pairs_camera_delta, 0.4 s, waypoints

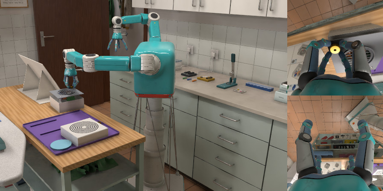R -205 -369 2403, -1 95 32, -9 32 -94, 126, tips 0 -73 123, 72 0 123, 0 72 123, -72 0 123. L -480 -62 2028, -1 95 31, 94 12 -32, 33, tips 0 23 123, 23 0 123, 0 -23 123, -23 0 123. Base. Camera 710, 1 -95 -32

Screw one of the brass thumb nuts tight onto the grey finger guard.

R: position x=+0 y=+0 z=+0 index index_x=+0 index_y=+0 index_z=+0 ring ring_x=+0 ring_y=+0 ring_z=+0 | L: position x=+0 y=-1 z=+0 rotation rx=+0.7 ry=-48.0 rz=-15.8 grip=-1 thumb thumb_x=+0 thumb_y=-1 thumb_z=+0 index index_x=+0 index_y=+0 index_z=+0 middle middle_x=+0 middle_y=+1 middle_z=+0 ring ring_x=+0 ring_y=+0 ring_z=+0 | base forward=+0 left=+0 turn_left=+0.0
